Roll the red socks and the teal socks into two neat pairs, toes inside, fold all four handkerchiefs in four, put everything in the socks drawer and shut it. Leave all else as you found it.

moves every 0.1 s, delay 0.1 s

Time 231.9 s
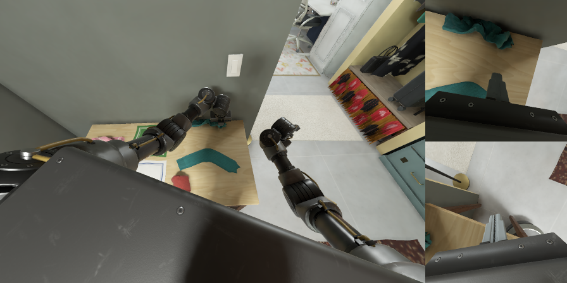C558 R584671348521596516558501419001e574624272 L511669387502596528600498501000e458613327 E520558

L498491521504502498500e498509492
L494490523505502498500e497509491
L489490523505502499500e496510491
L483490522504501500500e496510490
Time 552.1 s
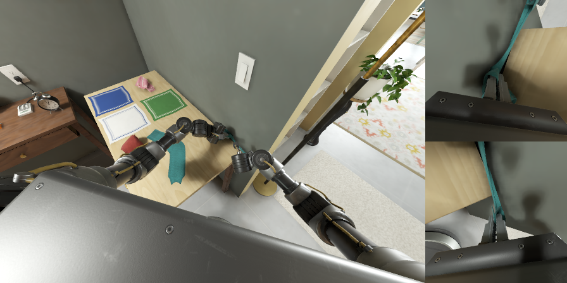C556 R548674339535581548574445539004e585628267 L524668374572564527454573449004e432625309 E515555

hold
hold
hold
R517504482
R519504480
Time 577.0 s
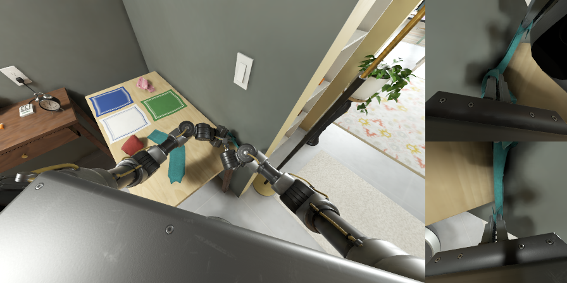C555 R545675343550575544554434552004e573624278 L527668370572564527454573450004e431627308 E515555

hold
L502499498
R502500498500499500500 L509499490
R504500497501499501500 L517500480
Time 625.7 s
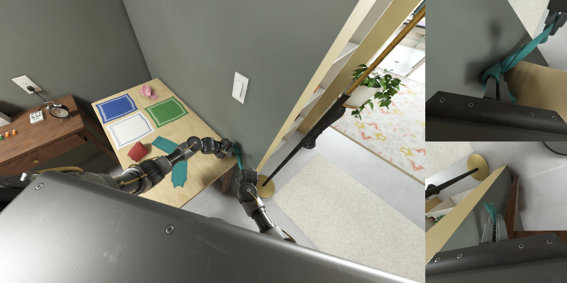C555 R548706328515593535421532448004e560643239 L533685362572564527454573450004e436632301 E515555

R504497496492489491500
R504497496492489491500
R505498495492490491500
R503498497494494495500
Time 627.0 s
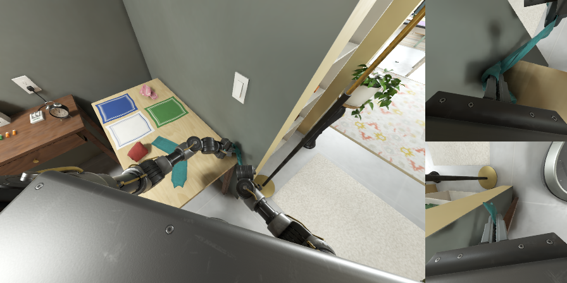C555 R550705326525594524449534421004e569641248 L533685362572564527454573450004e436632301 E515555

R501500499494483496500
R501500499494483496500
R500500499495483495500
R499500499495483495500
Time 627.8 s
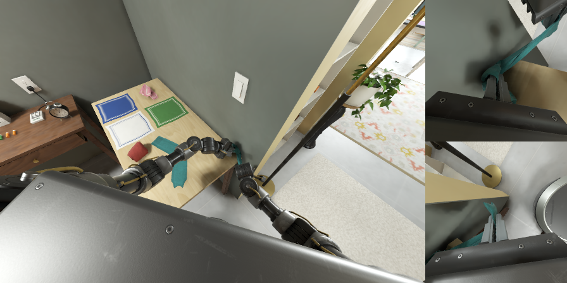C555 R550705326527594521496523403004e573640250 L533685362572564527454573450004e436632301 E515555

R500500499494483495500
R500501499494483496500
R500501498494483496500
R500501498494482496500
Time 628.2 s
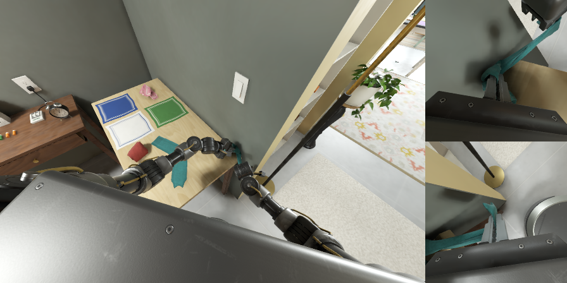C555 R550705326529594520521514403004e575639251 L533685362572564527454573450004e436632301 E515555

R500500498494482496490
R500500498494482495500
R500501499494482495500
R500502499493482495500
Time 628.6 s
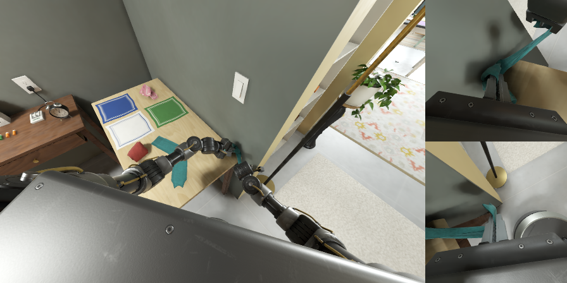C555 R550704326530593521546505411004e576638253 L533685362572564527454573450004e436632301 E515555

R500501498493482495500
R500501497493482495500
R500501497493482495500
R500502497493482495500
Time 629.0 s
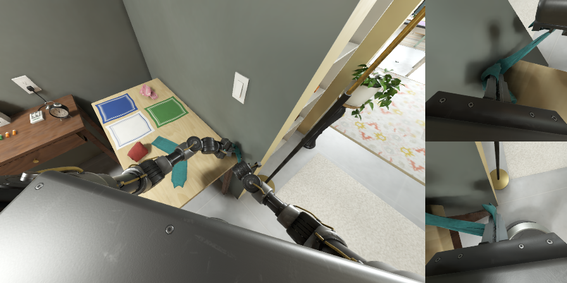C555 R550704327532593520566494425004e577637254 L533685362572564527454573450004e436632301 E515555

R500502498493482496500
R500502498493482495500
R500501497493482495500
R500502496493482495500
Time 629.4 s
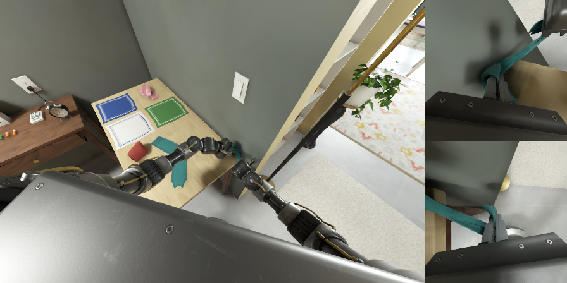C555 R550704328533592520582483445004e578636256 L533685361572564527454573450004e436632301 E515555

R500502497493482495500
R500502497493482495500
R500501496493482495500
R500502496493482495500
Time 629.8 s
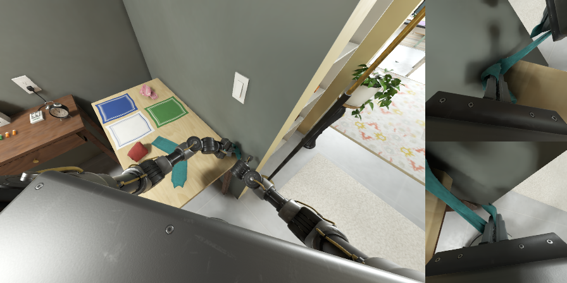C555 R550704328535591521591473468004e579635258 L533685361572564527454573450004e436632301 E515555

R500502496492482495500e502496506
R500502496492481494500e501496506
R500501496492481494500e501497504
R500502495493482495500
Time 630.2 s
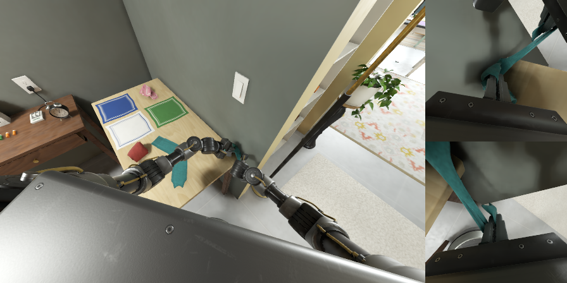C555 R550704329536591522593465490004e579634260 L533685361572564527454573450004e437632301 E515555

R500501495493482495500
R500502495492482495500
R500502496492481494500
R500502495493481494500
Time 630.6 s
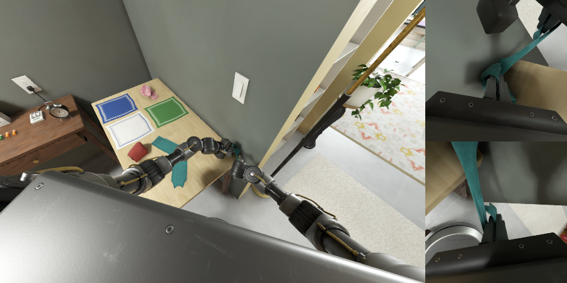C555 R550704330538590523589458520004e579633263 L533685361572564527454573450004e437632301 E515555

R501502495493482494500
R501502495492482495500
R500502494492481495500
R500502494493482495500
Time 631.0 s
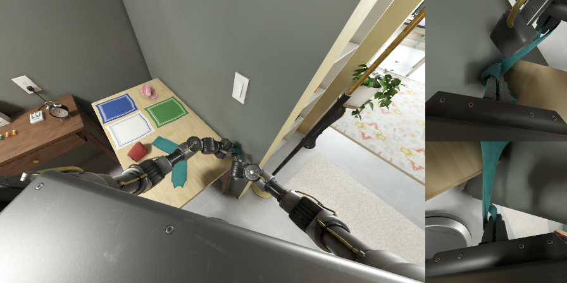C555 R550703330539589524579454541004e580632265 L533685361572564527454573450004e437632301 E515555

R500503493495488496500
hold
R500503492
hold
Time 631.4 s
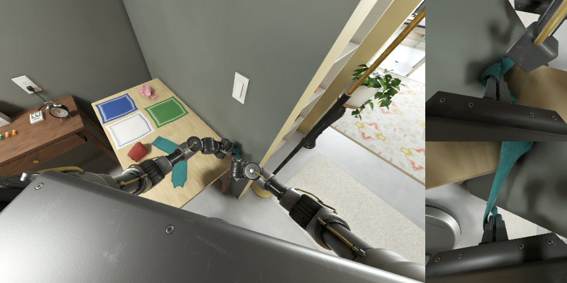C555 R550703331539588526569453555004e580631266 L533685361572564527454573450004e437632301 E515555

hold
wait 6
R501500497504496499500 L503499496498501500500
R502496501510493499500 L505499494495503499500
R502495502513492499500 L506500494493503498500
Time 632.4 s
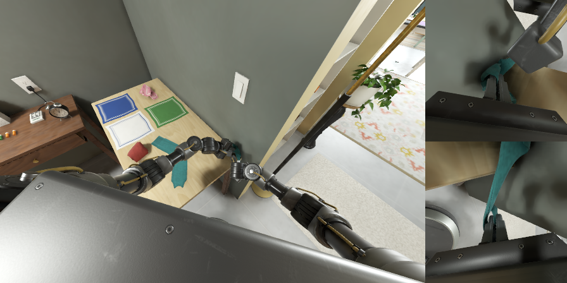C555 R551702332539586534567448553004e584629268 L534685360573565523453571448004e438632302 E515555

R502494503514492499500 L506500494492503498500
R502494504514492499500 L505500494493504498500
R501494504512493500500 L504499495493504498500
R500496501507495500500 L502499497
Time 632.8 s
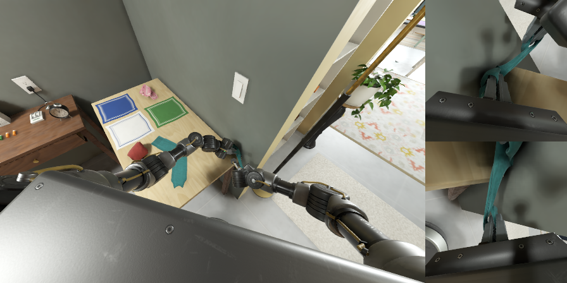C555 R552699336537576554561437547004e592620276 L536686359576564513453567443004e441629306 E515555

hold
hold
hold
L500499499
hold
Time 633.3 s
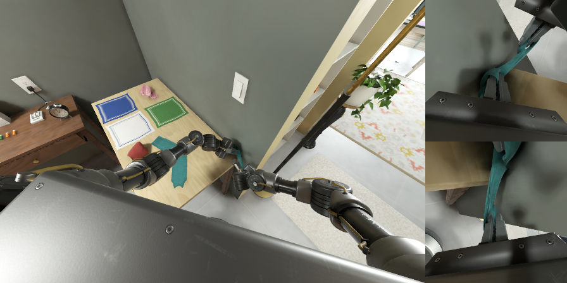C555 R552699336536574556561436547004e593619277 L536685358576564512452567443004e441629306 E515555

hold
hold
R505501488497501497500 L501500498
R512501479494503494500 L502500497
R516501474492504492500 L504499496
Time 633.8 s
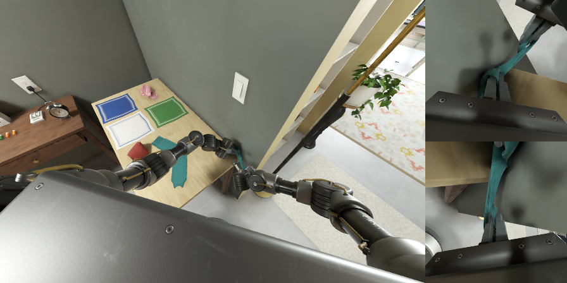C555 R554698333540575553560435547004e594621275 L536686358576564512452567443004e441629306 E515555

R517501473491503491500 L504499495
R516503473492502492500 L503499495
R514504474492502493500
R512504475493501494500 L502498496
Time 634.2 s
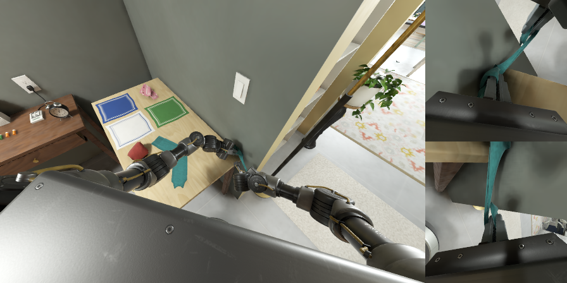C556 R559698327549575545557433548004e594624268 L538686356576564511453566442004e442629304 E515555

R510504476494499495500 L503498495
R510505477
R509506478495498497500 L503497496
hold
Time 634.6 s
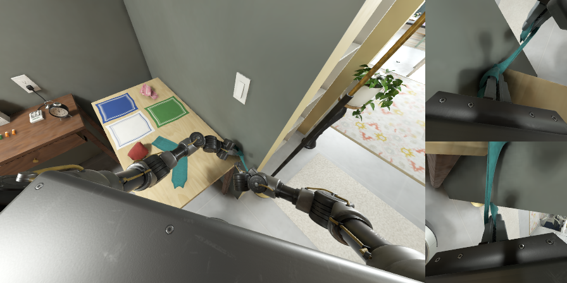C556 R561697326551574543556433548004e594625267 L538686355576564511453566442004e442629303 E515555

hold
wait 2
R507505479 L501497496
L502496495
L504496494
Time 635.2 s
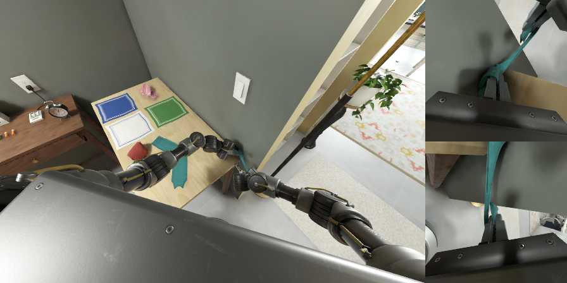C556 R560697326552574543556433548004e594625267 L538686356576564511453566442004e442629303 E515555

L505496493
hold
hold
hold
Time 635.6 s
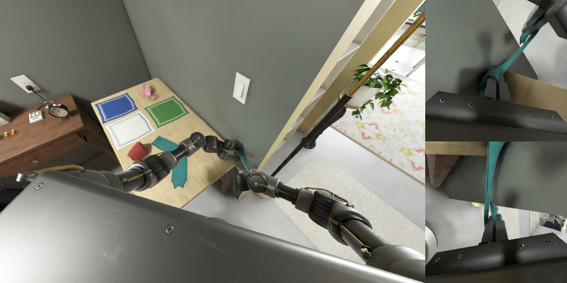C556 R560697326552574543556433548004e594625267 L539685355576564511453566442004e443630303 E515555

R501506486498496501500 L510497486
R495506494501494504500 L518497475
R492505499503493506500 L522497470
R490504502504493507500 L522497470
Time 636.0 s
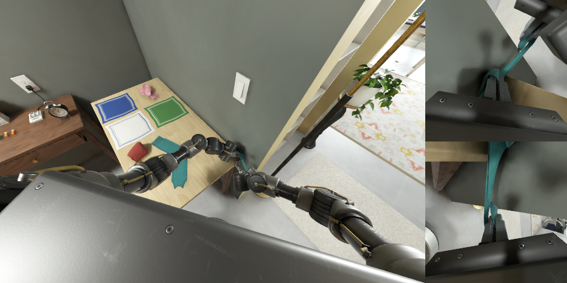C556 R558698329547574548558433548004e595623271 L543685351576564512453566442004e444632300 E515555

R490503503504494506500 L522498469
R490501502503496505500 L523498467
R493500499502497504500 L522497466
R496499497502498504500 L522496465
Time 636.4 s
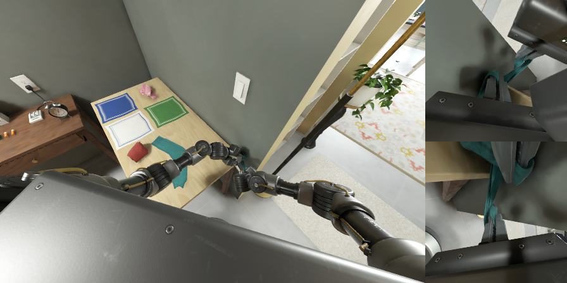C556 R554699333538575555560435547004e596619274 L547685347574565518456566440004e446634294 E515555

hold
hold
hold
L519496470
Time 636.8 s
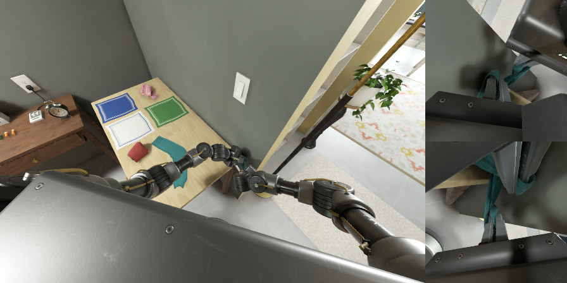C556 R553699333536575556561436546004e595619275 L547686346573566519456566440004e446634294 E515555

R501498493
R506498488498500499500 L515496475
R513499479495501495500 L507496484
R517500471493503493500 L501496492e501495510
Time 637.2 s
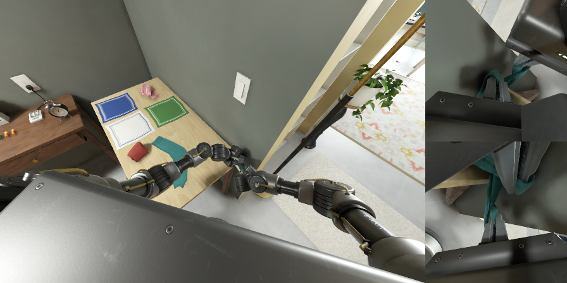C556 R555699332538575554560436547004e597620273 L547685346574565518456566440004e445634295 E515555

R519500468493503492500 L496497499
R518501469492503492500 L492497505
R517503469491502492500 L491497507
R516505469492501493500 L492497506
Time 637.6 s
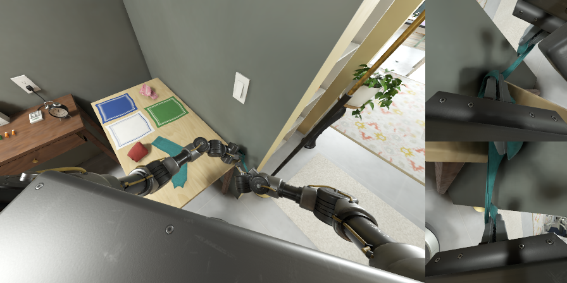C556 R560697327547575547558434548004e596624268 L542685351576564512453566442004e444631300 E515555

R515506470493499494500 L495497504
R512506472493499495500 L498498501
hold
R509506476
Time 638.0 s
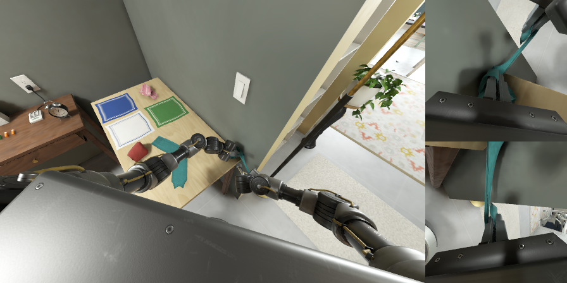C556 R562697324551574543557433548004e596625266 L540685353576564511453566442004e443630302 E515555

hold
hold
hold
R503506484498496500500 L511496484
R497507492501494503500 L519497473
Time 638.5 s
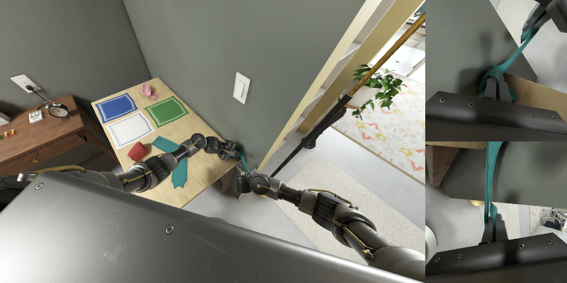C556 R562697324551574543557433548004e597624267 L540685353576564511453566442004e444631301 E515555

R494506497502493505500 L524497467
R491504499503493507500 L525497467
R490503501503494507500 L525498465
R491502501503495505500 L526497462
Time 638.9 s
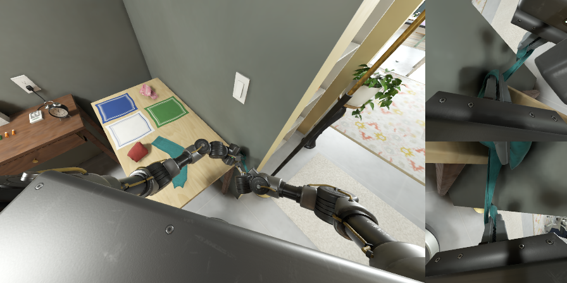C556 R557698329541575552559434547004e598620272 L546685347574565516455566440004e446634295 E515555

R494500498502496504500e500493509 L526496461
R497498495502498503500 L524496462
L522496465
R501499493 L521496467
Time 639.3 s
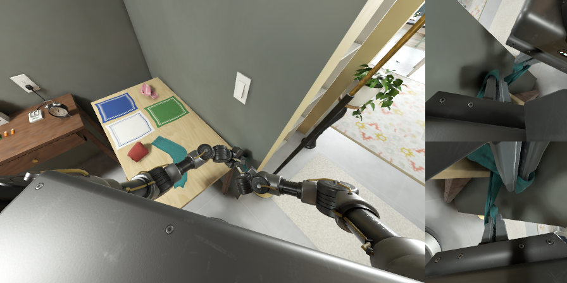C556 R555699331536574556561435546004e598618275 L549685343573566519456566439004e447635292 E515555

R501499492500499501500
hold
hold
R509499483497501497500 L513496477
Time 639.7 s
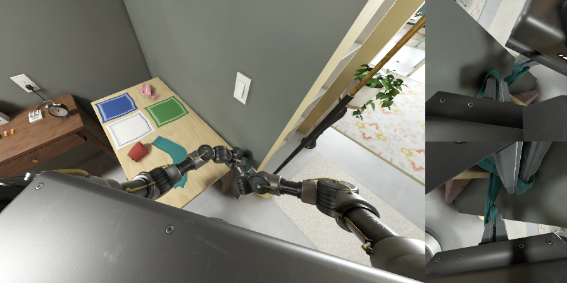C556 R556699331536574556561435546004e598617274 L549685343573566519456566439004e447635291 E515555

R516499474494503494500 L505496486
R520499468492503492500 L500496494
R520501466491503492500 L496496500
R518503467491502492500 L493497504
